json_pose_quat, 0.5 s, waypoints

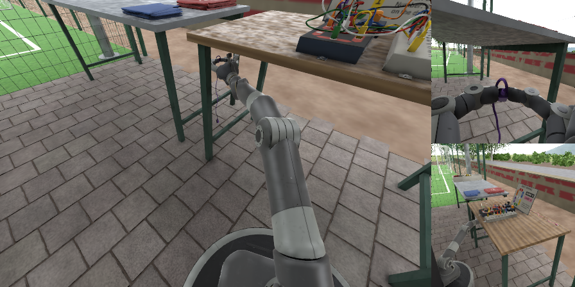R 956 457 629, 76 63 16, 63 -77 3, 7, tips 0 -17 157, 30 125 157, 0 14 160, -30 119 162. Base. Head 17 46. Camera 17 181 969, 67 21 -72, 30 -96 0
{"arm": {"position": [0.956, 0.457, 0.629], "rotation": [0.245, -0.607, -0.230, -0.720], "gripper": 0.007, "thumb": [0.000, -0.017, 0.157], "index": [0.030, 0.125, 0.157], "middle": [0.000, 0.014, 0.160], "ring": [-0.030, 0.119, 0.162]}, "base": [0.000, 0.000, 0.000], "head": [0.301, 0.798]}

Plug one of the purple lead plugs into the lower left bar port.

{"arm": {"position": [0.957, 0.457, 0.628], "gripper": 0.000, "thumb": [0.000, 0.006, 0.142], "index": [0.030, 0.127, 0.156], "middle": [0.000, -0.022, 0.131], "ring": [-0.030, 0.120, 0.161]}}
